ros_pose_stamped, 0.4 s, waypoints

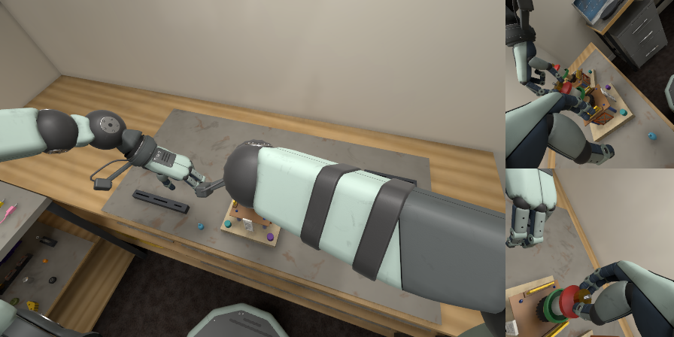R 467 37 235, 0 0 -100, 91 42 0, 18, tips 12 23 105, 20 53 105, 6 56 105, -8 36 47. L 410 181 204, 0 0 -100, -21 98 0, 51, tips 13 -8 105, 20 -71 106, 5 -71 105, -8 -34 56. Base. Camera 219 -87 675, 50 23 -83, 32 -94 -7
right_pose: {position: {x: 0.4669, y: 0.0375, z: 0.2354}, orientation: {x: -0.540, y: -0.841, z: 0.001, w: 0.002}}
right_gripper: {position: 0.0185}
right_thumb: {thumb_x: 0.0117, thumb_y: 0.0235, thumb_z: 0.1046}
right_index: {index_x: 0.0204, index_y: 0.0533, index_z: 0.1051}
right_middle: {middle_x: 0.0057, middle_y: 0.0558, middle_z: 0.1051}
right_ring: {ring_x: -0.0084, ring_y: 0.0357, ring_z: 0.0471}
left_pose: {position: {x: 0.4097, y: 0.1812, z: 0.2041}, orientation: {x: 0.105, y: -0.994, z: 0.002, w: 0.001}}
left_gripper: {position: 0.0506}
left_thumb: {thumb_x: 0.0126, thumb_y: -0.0075, thumb_z: 0.1045}
left_index: {index_x: 0.0198, index_y: -0.0705, index_z: 0.1056}
left_middle: {middle_x: 0.0052, middle_y: -0.0710, middle_z: 0.1050}
left_ring: {ring_x: -0.0083, ring_y: -0.0340, ring_z: 0.0558}
base: {forward: 0.0000, left: 0.0000, turn_left: 0.000}

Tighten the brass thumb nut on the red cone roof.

right_pose: {position: {x: 0.4671, y: 0.0374, z: 0.2358}, orientation: {x: -0.641, y: -0.768, z: 0.000, w: -0.001}}
right_gripper: {position: 0.0035}
right_thumb: {thumb_x: 0.0158, thumb_y: 0.0425, thumb_z: 0.0986}
right_index: {index_x: 0.0185, index_y: 0.0459, index_z: 0.1032}
right_middle: {middle_x: 0.0047, middle_y: 0.0468, middle_z: 0.1011}
right_ring: {ring_x: -0.0084, ring_y: 0.0358, ring_z: 0.0470}
left_pose: {position: {x: 0.4094, y: 0.1820, z: 0.2041}, orientation: {x: 0.105, y: -0.994, z: 0.002, w: 0.001}}
left_gripper: {position: 0.0500}
left_thumb: {thumb_x: 0.0126, thumb_y: -0.0081, thumb_z: 0.1053}
left_index: {index_x: 0.0199, index_y: -0.0703, index_z: 0.1056}
left_middle: {middle_x: 0.0052, middle_y: -0.0706, middle_z: 0.1050}
left_ring: {ring_x: -0.0082, ring_y: -0.0336, ring_z: 0.0556}
base: {forward: -0.0001, left: 0.0000, turn_left: 0.000}
